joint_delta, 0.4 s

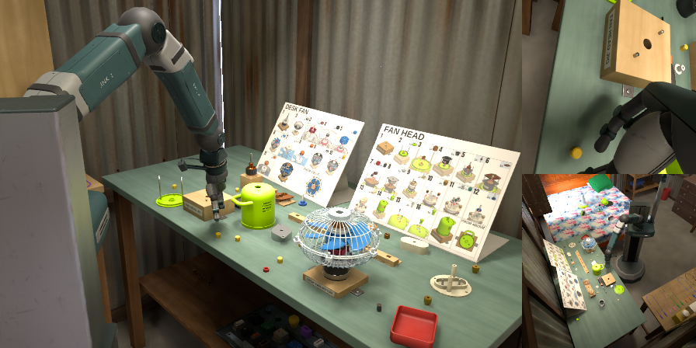R joints 36 54 93 20 -35, 492 -324 55, -44 -11 -89, 90 -9 -43, 20, tips 19 6 125, 20 41 116, 5 40 64. Torso joints 713. Base. Camera -730 -296 615, 94 -11 -33, -12 -99 0

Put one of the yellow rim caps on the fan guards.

R541523488504870501t500499500i500500500m500500500 B500500500
